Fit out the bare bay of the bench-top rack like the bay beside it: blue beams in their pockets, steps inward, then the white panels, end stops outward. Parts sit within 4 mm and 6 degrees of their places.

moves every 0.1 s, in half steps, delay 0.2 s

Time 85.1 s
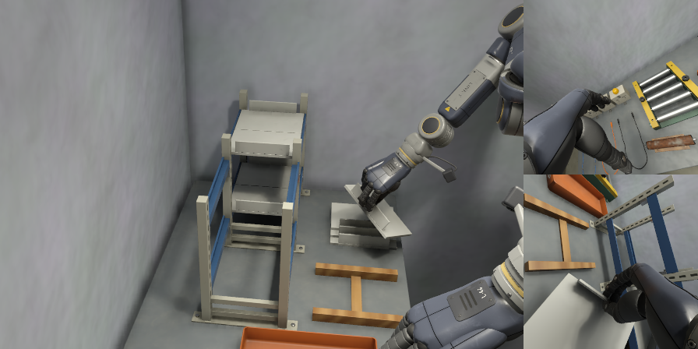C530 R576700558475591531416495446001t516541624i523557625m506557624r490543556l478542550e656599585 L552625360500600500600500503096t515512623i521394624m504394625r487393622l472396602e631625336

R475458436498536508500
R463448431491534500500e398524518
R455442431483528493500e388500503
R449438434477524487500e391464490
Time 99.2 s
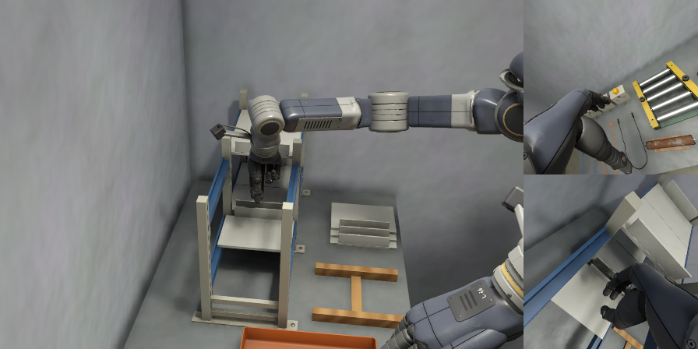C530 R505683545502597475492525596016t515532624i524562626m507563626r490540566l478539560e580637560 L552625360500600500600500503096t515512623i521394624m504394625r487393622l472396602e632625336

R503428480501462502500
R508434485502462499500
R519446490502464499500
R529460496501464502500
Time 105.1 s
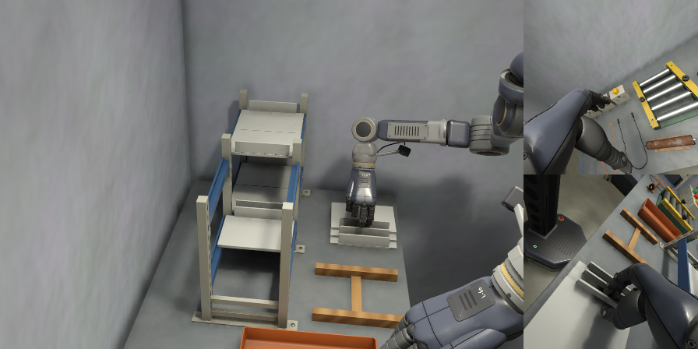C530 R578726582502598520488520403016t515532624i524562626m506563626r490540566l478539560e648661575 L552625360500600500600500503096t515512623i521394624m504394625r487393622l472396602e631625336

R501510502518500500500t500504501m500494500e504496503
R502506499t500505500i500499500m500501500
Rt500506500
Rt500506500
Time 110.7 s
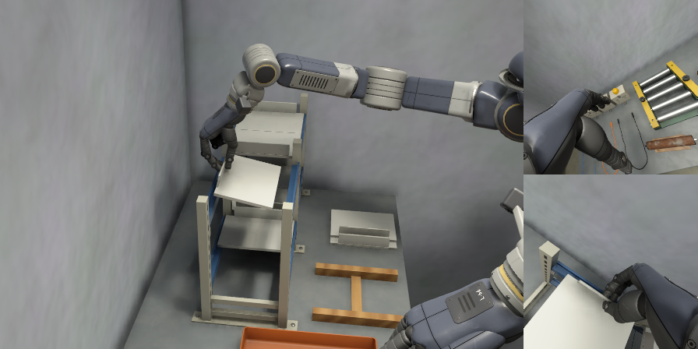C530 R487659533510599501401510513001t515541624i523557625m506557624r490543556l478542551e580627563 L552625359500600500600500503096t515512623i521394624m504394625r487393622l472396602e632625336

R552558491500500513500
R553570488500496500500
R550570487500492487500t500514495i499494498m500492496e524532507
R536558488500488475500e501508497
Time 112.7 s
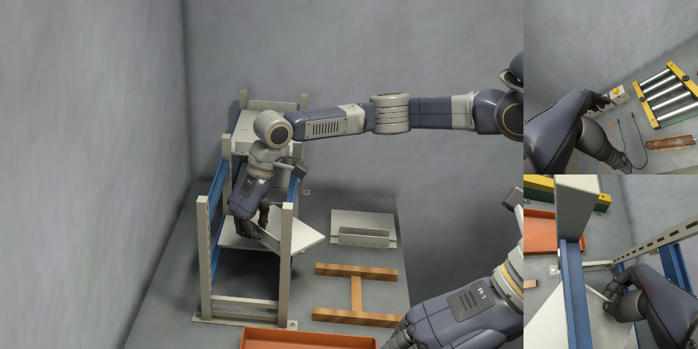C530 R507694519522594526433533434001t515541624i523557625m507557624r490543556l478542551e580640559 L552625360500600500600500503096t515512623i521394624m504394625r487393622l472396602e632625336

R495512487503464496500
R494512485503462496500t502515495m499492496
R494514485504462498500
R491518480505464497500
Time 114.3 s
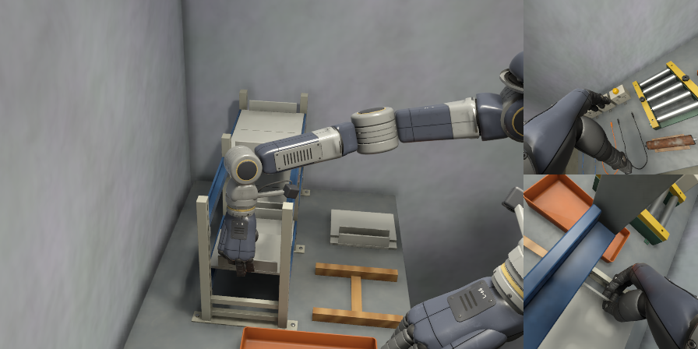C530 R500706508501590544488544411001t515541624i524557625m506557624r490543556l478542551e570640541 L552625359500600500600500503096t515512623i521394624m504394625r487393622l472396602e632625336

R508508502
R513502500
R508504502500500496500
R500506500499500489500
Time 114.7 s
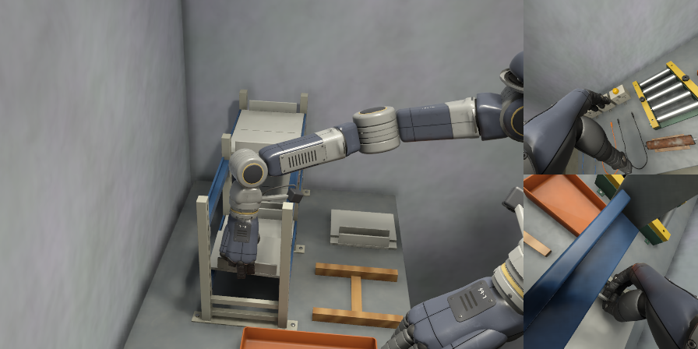C530 R501708509499590544489544411001t515541624i524557625m506557624r490543556l478542551e571641542 L552625360500600500600500503096t515512623i521394624m504394625r487393622l472396602e632625336

R498502492495500491500
R500498487492500498500
R500498487490500503500
R500498487490500503500
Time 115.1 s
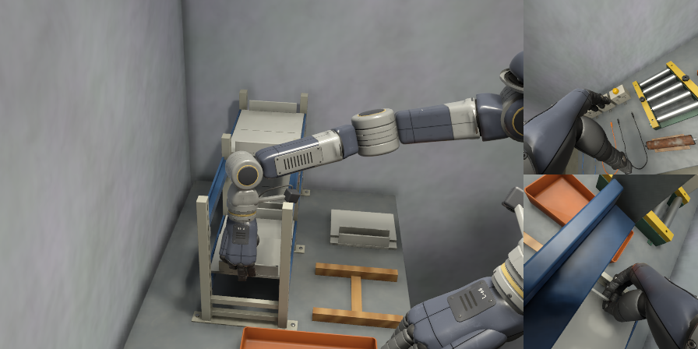C530 R501709507504591541491542410001t515541624i524557625m506557624r490543556l478542551e569641538 L552625360500600500600500503096t515512623i521394624m504394625r487393622l472396602e632625336

R501496484489500501500
R501496484489500501500
R499498485489500501500
R499498485489500501500
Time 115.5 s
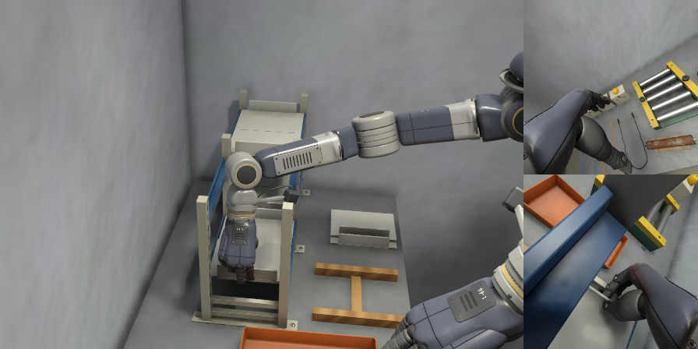C530 R500709504502594534490534407000t515542624i524557625m506556624r490543556l478542551e569642537 L552625360500600500600500503096t515512623i521394624m504394625r487393622l472396602e632625336

hold
hold
R504498503
hold
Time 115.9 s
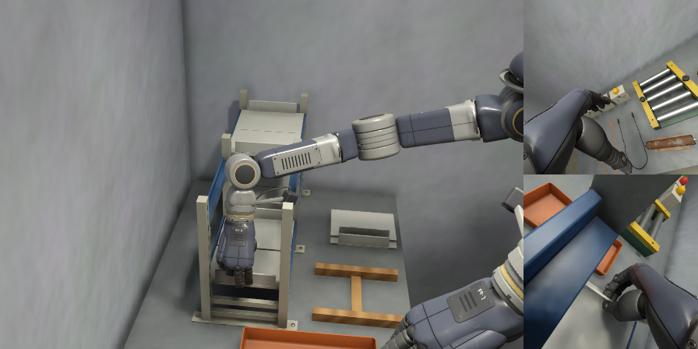C530 R500709501502596529490529405000t515542624i524557625m506556624r490543556l478542551e570643537 L552625360500600500600500503096t515512623i521394624m504394625r487393622l472396602e632625336

Rt501513495
hold
hold
R505498502
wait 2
R504498503
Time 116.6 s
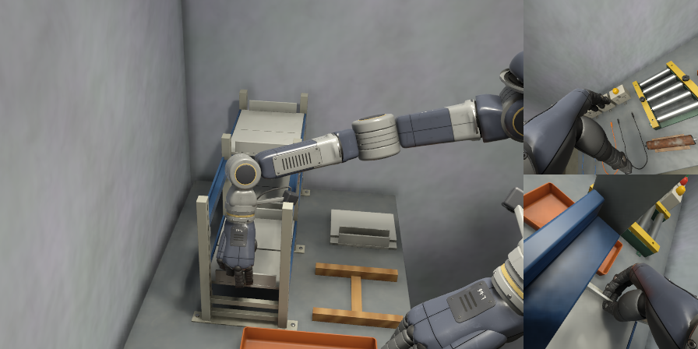C530 R500709501502596529490529405000t515541624i524557625m506556624r490543556l478542551e570643537 L552625360500600500600500503096t515512623i521394624m504394625r487393622l472396602e632625336

hold
Rt500507498i500497499m500496498
Rt499500500i500499500m500499500
Rt500499500i500502500m500502500
Rt500498500i500503500m500503500
Rt500497500i500504500m500504500
Rt500492499i500505500m500505500r500499502l500499501
Rt500493500i500502500m500503501r500497503l501497503
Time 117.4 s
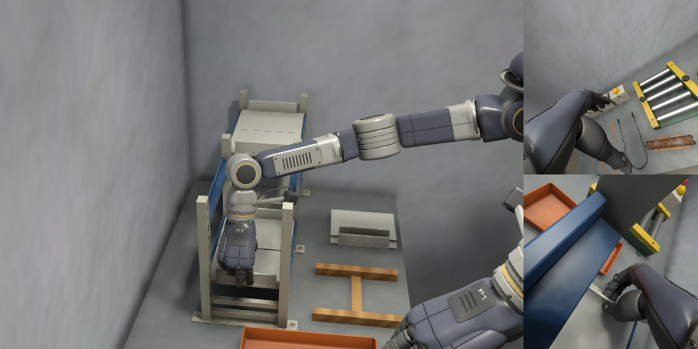C530 R500709501502596529490529405005t515539625i524559625m506559624r490543556l478542551e570643537 L552625360500600500600500503096t515512623i521394624m504394625r487393622l472396602e632625336

Rm500501501r500498506l501498505
Rr500499504
Rr500500503l500500502
Rr500500502l500500502
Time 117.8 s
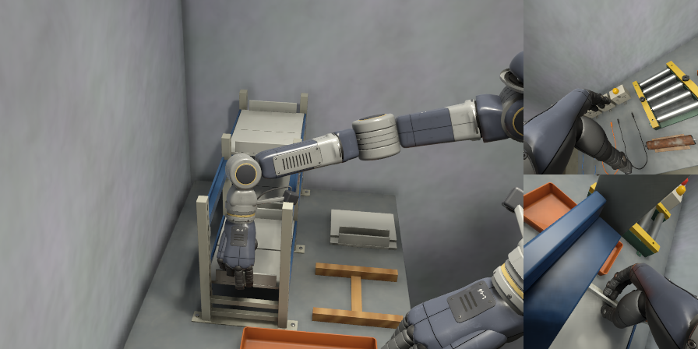C530 R500709501502596529490529405015t515532625i524562625m506562625r490540561l479539555e570643537 L552625360500600500600500503096t515512623i521394624m504394625r487393622l472396602e632625336

Rr500500502
Rr500500502l500500502
Rr500500502l500500502
Rr500500502
R503486501l501500501
R502460499
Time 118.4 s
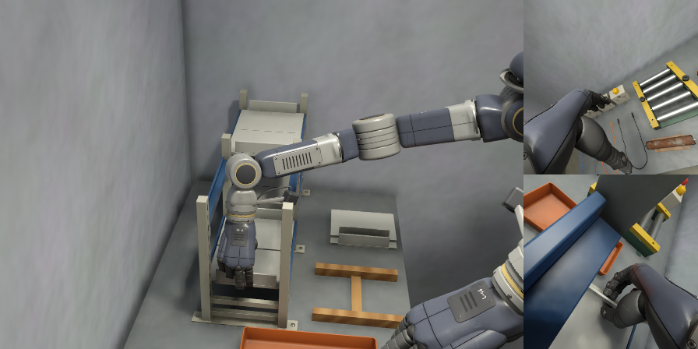C530 R500709501502596529490529405016t515531625i524562625m506562625r490540565l478539559e570643537 L552625360500600500600500503096t515512623i521394624m504394625r487393622l472396602e632625336

R503432501e495470516
R504414507498500501500e493460522
R506406524
R508404541497500499500
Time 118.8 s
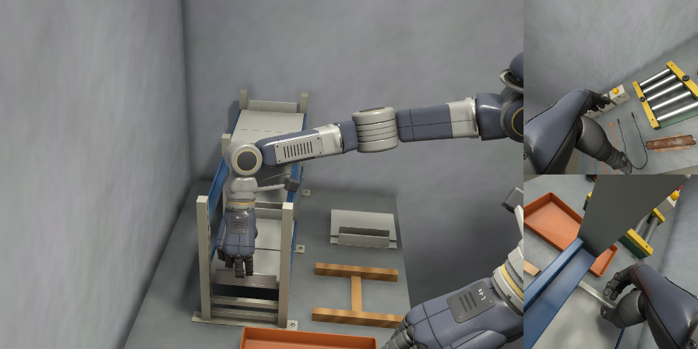C530 R500697501501596529490529405016t515531625i524562625m506562625r490540566l479539559e569638541 L552625359500600500600500503096t515512623i521394624m504394625r487393622l472396602e632625336

R508408554
R509410559497502499500
R512414561e509456534
R518420560497500499500
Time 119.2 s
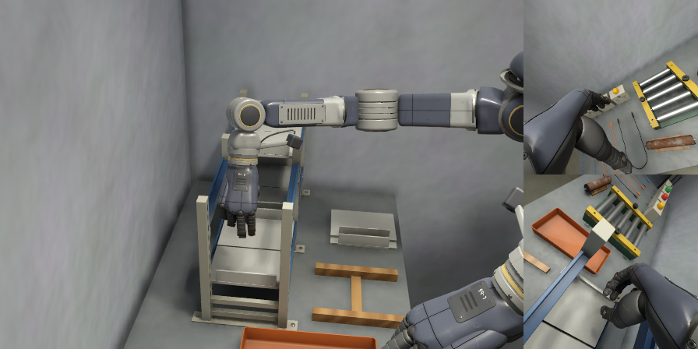C530 R501676511502596527490527404016t515531625i524562625m506562625r490540566l479539559e571630549 L552625360500600500600500503096t515512623i521394624m504394625r487393622l472396602e632625336

R531434558
R551452557497500499500
R569468558
R584482560497502499500e565514572
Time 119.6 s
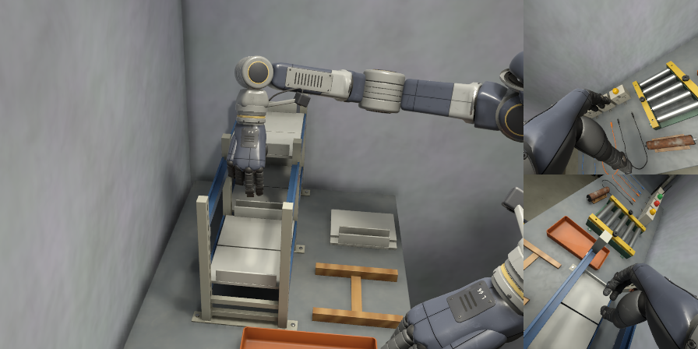C530 R508662524502597525490525404016t515531625i524562625m506562625r490540566l479539559e576625559 L552625359500600500600500503096t515512623i521394624m504394625r487393622l472396602e632625336

R591490560496502500500
R593494560496500500500
R590502559
R588514560496500497500
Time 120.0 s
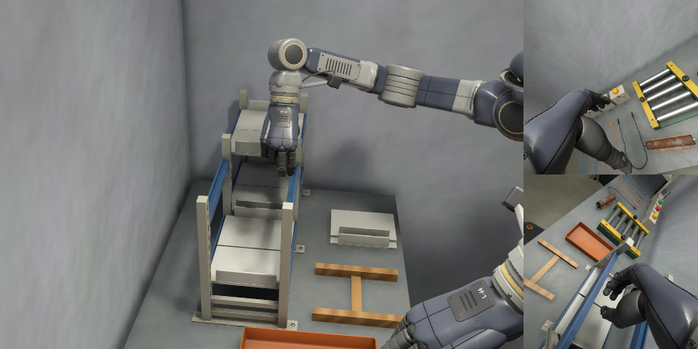C530 R526659536501597523489523403016t515531625i524562625m506562625r490540566l479539559e592630575 L552625360500600500600500503096t515512623i521394624m504394625r487393622l472396602e632625336

R585530557495502498500e585536536
R579546555e586534529
R573560552497500499500e587526524
R566570549496500497500e583528515
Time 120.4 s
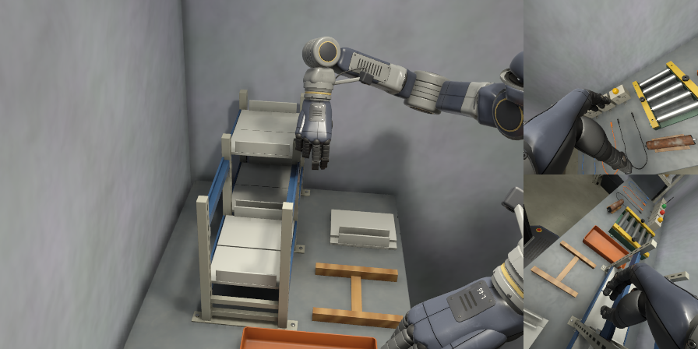C530 R544665549501598520488520403016t515531625i524562625m506562625r490540566l479539559e612638583 L552625360500600500600500503096t515512623i521394624m504394625r487393622l472396602e631625336

R560576545496500500500e576538503
R557578544496500500500e571546494
R557578544e569544489
R557578544497500499500e564540484
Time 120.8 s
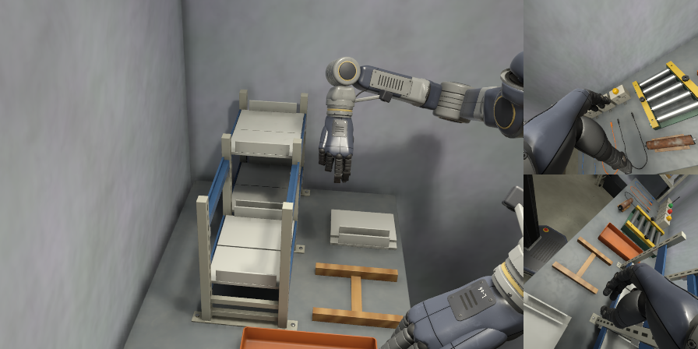C530 R558682559501598517489517402016t515531625i524562625m506562625r490540566l479539559e630646584 L552625360500600500600500503096t515512623i521394624m504394625r487393622l472396602e631625336

R557578544497502499500e560536482
R557578544497502499500e557534479
R553582540498500501500e547532477
R543588534498500501500e535530477
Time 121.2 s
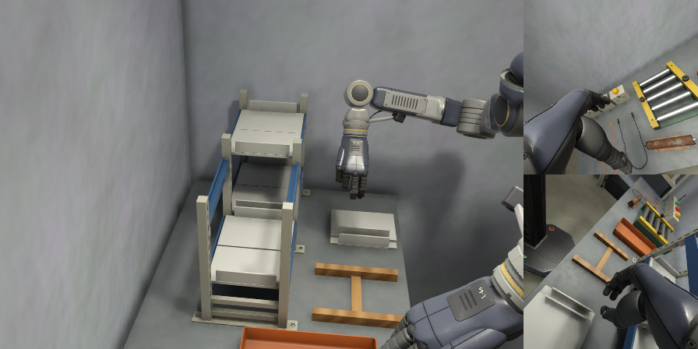C530 R570699568502599515488515402016t515531625i524562625m506562625r490540566l479539559e643654580 L552625360500600500600500503096t515512623i521394624m504394625r487393622l472396602e631625336

R530584523
R515572510e503532476
R506548503500500500500e495524482
R503520501
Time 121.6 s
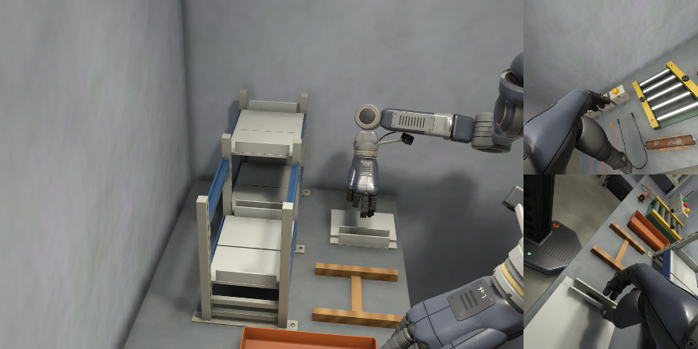C530 R577717574502599514488514402016t515531625i524562625m506562625r490540566l479539559e649661574 L552625360500600500600500503096t515512623i521394624m504394625r487393622l472396602e631625336

R503502501500500500500
hold
hold
hold
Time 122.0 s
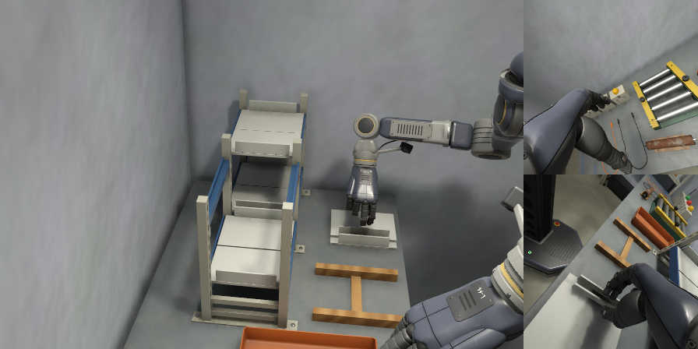C530 R577720574502599514488514402016t515531625i524562625m506562625r490540566l479539559e648662573 L552625360500600500600500503096t515512623i521394624m504394625r487393622l472396602e631625336

hold
R499498498
hold
hold
hold
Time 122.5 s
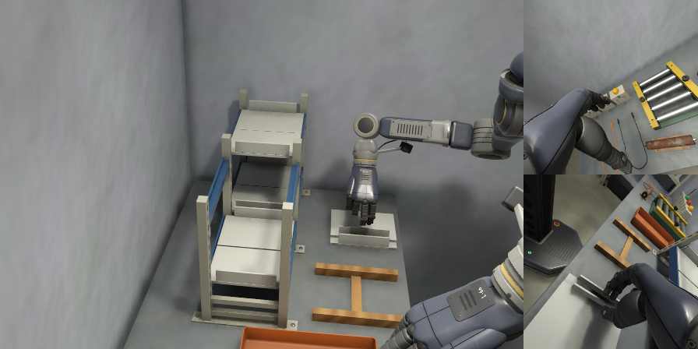C530 R577720574502599514488514402016t515531625i524562625m506562625r490540566l479539559e648662574 L552625360500600500600500503096t515512623i521394624m504394625r487393622l472396602e631625336

R501520497
R503538496
R503538501503498501500
R503526510507498501500
R504516516511500499500
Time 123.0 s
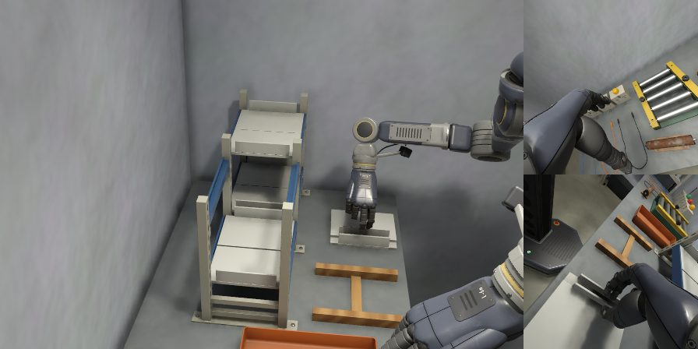C530 R577725573502599514488514402016t515531625i524562625m506562625r490540566l479539559e648664572 L552625360500600500600500503096t515512623i521394624m504394625r487393622l472396602e631625336

R506510520517500498500
R504510516524500499500
R502514508526500498500t500505500i500497500
R501512502517500498500t500506500i500496500
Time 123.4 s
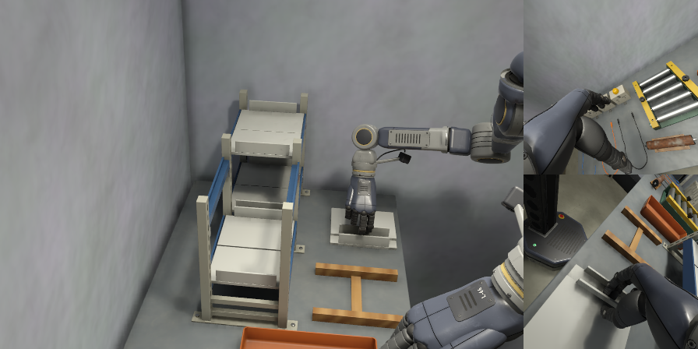C530 R577729577503597524489524404016t515531625i524562625m506562625r490540566l479539559e648664572 L552625360500600500600500503096t515512623i521394624m504394625r487393622l472396602e631625336

R502506499t500506499i500496500
Rt500506500i500495500
Rt500505500i500501500
Rt500504500
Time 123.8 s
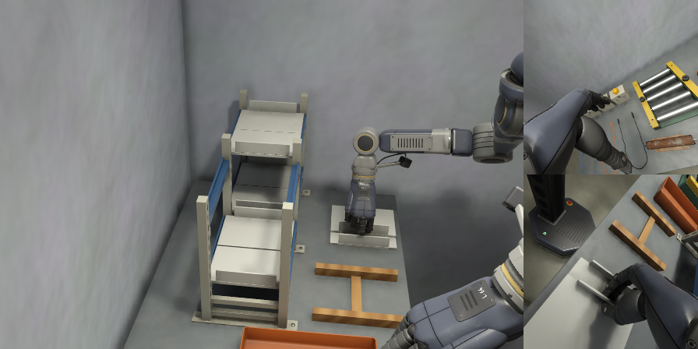C530 R577730578504594534489534407007t515537624i524559625m506559624r490540566l479539559e648664572 L552625360500600500600500503096t515512623i521394624m504394625r487393622l472396602e631625336

Rt500503498i499497499m500499500
R502504499t501509496i499493498m500497499r500500498l500500499
Rt502515494i498490498m500494498r500500497l500500497
Rt502516494
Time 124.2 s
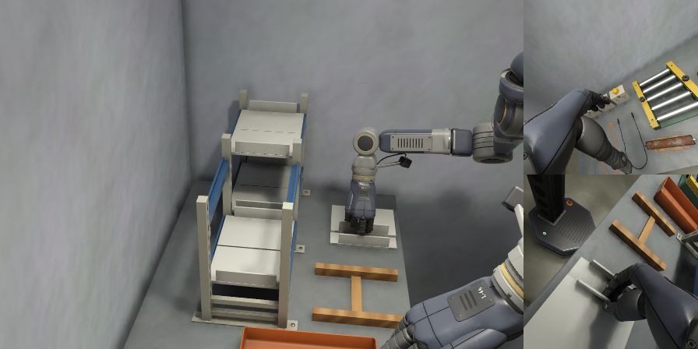C530 R577730578504594534489534407003t515540624i524558625m506558624r490540566l479539559e648664572 L552625360500600500600500503096t515512623i521394624m504394625r487393622l472396602e631625336

Ri498492497r500500497l501500497
R502496499i499492497r500500497
R502474499l501501498
R502448499m499496498r500500497l500500498e507480514
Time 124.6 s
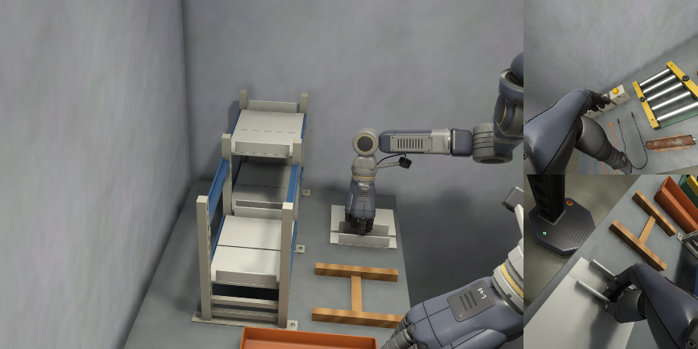C530 R577730578504594534489534407000t515541624i523556625m507557624r490540562l479539556e648664572 L552625360500600500600500503096t515512623i521394624m504394625r487393622l472396602e631625336

R503426496501504502500e508474519
R501416493503510501500r500501497l500500498
R496424484502522499500
R494438476502532499500
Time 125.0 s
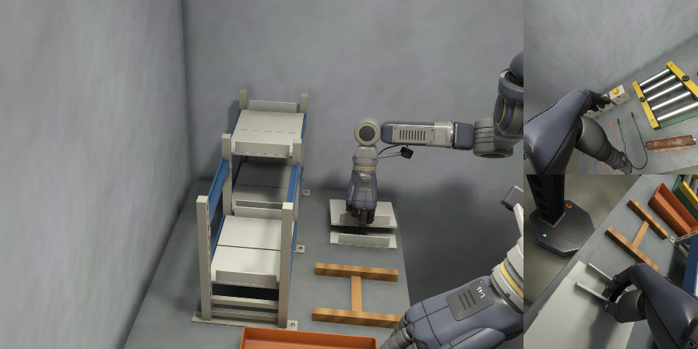C530 R577719577504594534487534407001t515541624i524556625m506558624r491540559l479539553e650660575 L552625360500600500600500503096t515512623i521394624m504394625r487393622l472396602e631625336

R492452472502538499500m500495498r499501499l500501499
R492460472502540499500
R492464472502538499500
R493464474502538499500r500501499l500501499e495498503
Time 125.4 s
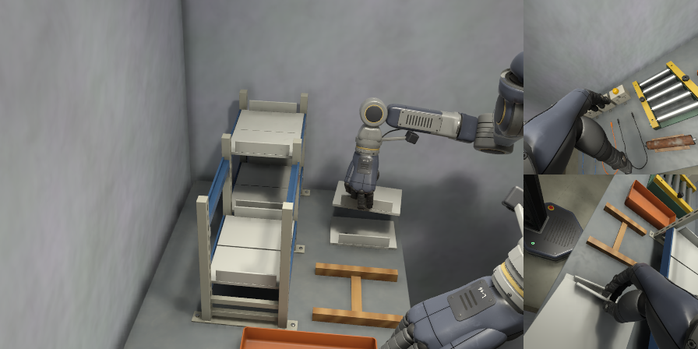C530 R576706572513594533465535413001t515541624i524556625m506558624r490541557l479540552e650660575 L552625360500600500600500503096t515512623i521394624m504394625r487393622l472396602e631625336

R492462472500538500500
R490462473502538499500
R492464472502538499500
R493464474502538499500
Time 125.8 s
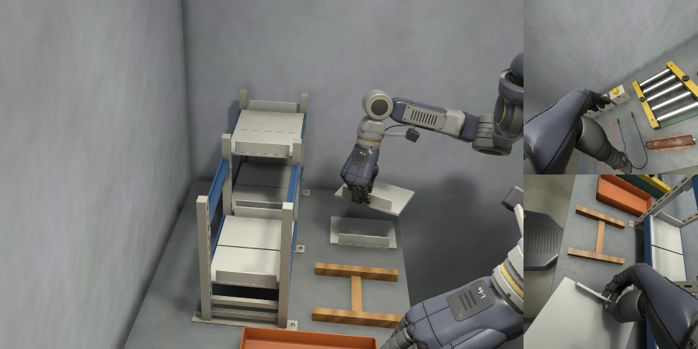C530 R574698566522593528442536427001t515541624i524556625m506558624r490542556l478541551e648660575 L552625360500600500600500503096t515512623i521394624m504394625r487393622l472396602e631625336

R493464474502538499500
R491462475502540499500
R493464474501540497500
R491464475499538498500
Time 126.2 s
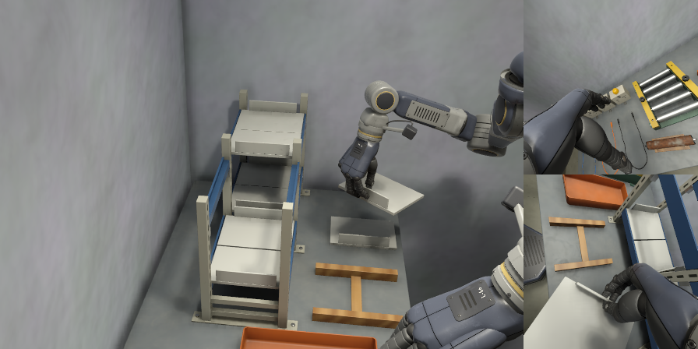C530 R572690560530593522424537447001t515541624i524556625m506558624r490542556l478541551e645661575 L552625360500600500600500503096t515512623i521394624m504394625r487393622l472396602e631625336

R489464479500538500500e472488511
R487466480502538499500e468484512
R487468480501538497500e465476516
R484468479499538498500e468458526
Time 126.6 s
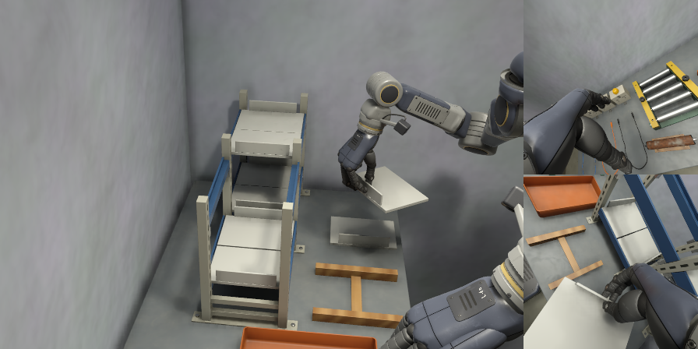C530 R570683555535593512412537471001t515541624i524556625m506558624r490542556l478541551e639659577 L552625360500600500600500503096t515512623i521394624m504394625r487393622l472396602e631625336

R482468483499538498500e472442533
R480468483499538498500e467444527
R478468484499540498500e462444522
R476470485501540497500e463436524
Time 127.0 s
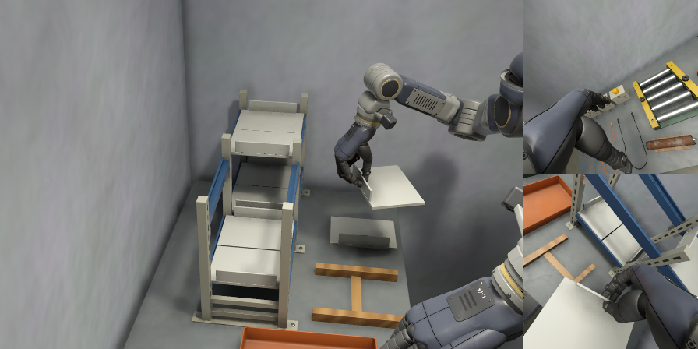C530 R565676550538592502408538497001t515541624i524556625m506558624r490542556l478541551e633649583 L552625360500600500600500503096t515512623i521394624m504394625r487393622l472396602e631625336

R476472488501538497500e463434520
R474472489499538498500e460450510
R471472488497538499500e457450505
R469472489499538498500e456450503
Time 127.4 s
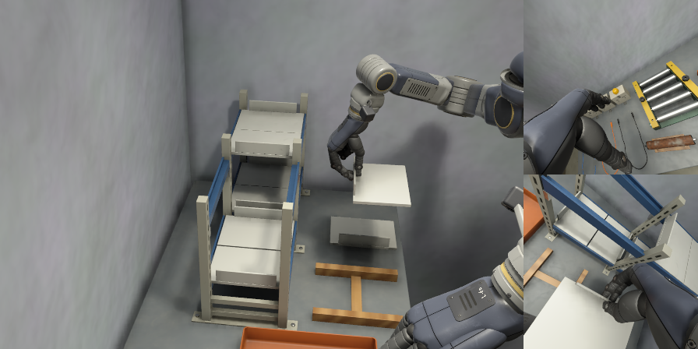C530 R560670547538592490411539524001t515541624i524556625m506558624r490542556l478541551e625636587 L552625360500600500600500503096t515512623i521394624m504394625r487393622l472396602e631625336

R468472492499538498500e460450501
R467474493499538498500e461448498
R466474495499538498500e458456493
R464476496497540499500e461458491
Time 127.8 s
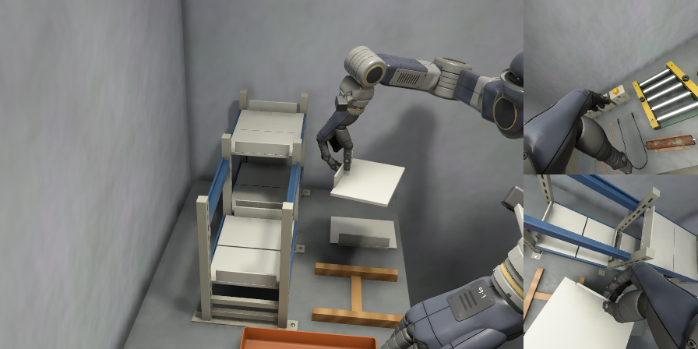C530 R552664544535591479422540548001t515541624i524556625m506558624r490542556l478541551e617625587 L552625360500600500600500503096t515512623i521394624m504394625r487393622l472396602e631625336

R462478497497540499500e463452490
R460478501499538498500e464460487
R456480503500538500500e459474483
R455484506498538501500
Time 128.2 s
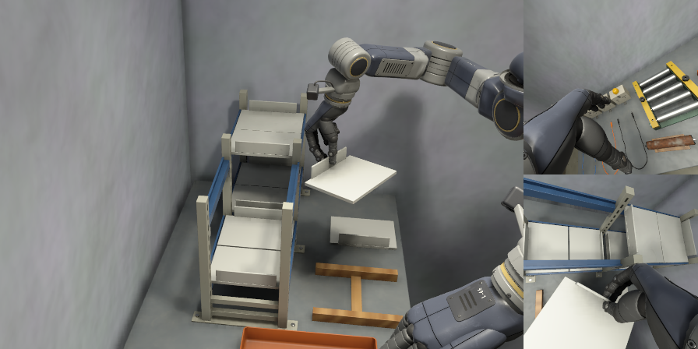C530 R543660543528591469440542568001t515541624i524556625m506558624r490542556l478541551e608616585 L552625360500600500600500503096t515512623i521394624m504394625r487393622l472396602e631625336

R453488509497538499500
R448490514497538499500
R444494518500538500500
R441496522500538500500
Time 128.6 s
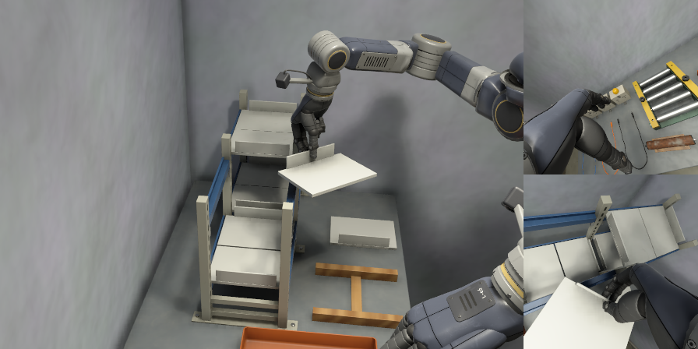C530 R532657544518590461462543582001t515541624i524556625m506558624r490542556l478541551e600613580 L552625360500600500600500503096t515512623i521394624m504394625r487393622l472396602e631625336

R439500526498538501500t503514494i498491496m499494497r500501500e457494471
R438504528498538501500e458492468
R439508530498536501500
R446514526498534501500
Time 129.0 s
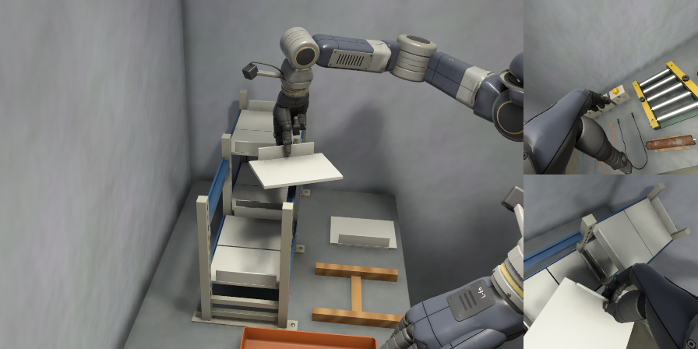C530 R518657549506590457487543589001t515541624i524556625m506557624r490543556l478541551e590612574 L552625360500600500600500503096t515512623i521394624m504394625r487393622l472396602e632625336

R464524517498528501500
R482532509498520501500
R497522506
hold
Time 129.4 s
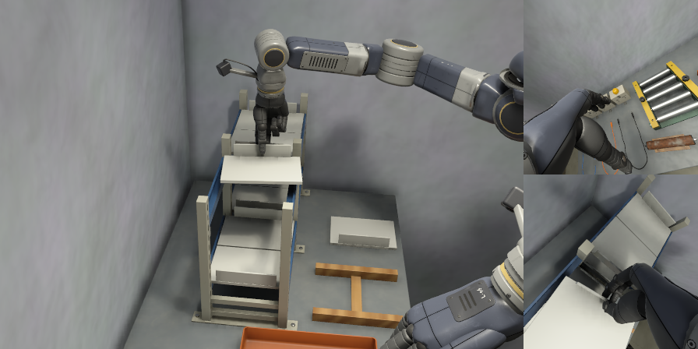C530 R507661554496590456508544589001t515541624i524556625m506557624r490543556l478541551e584614568 L552625360500600500600500503096t515512623i521394624m504394625r487393622l472396602e632625336

hold
hold
R502498499
hold
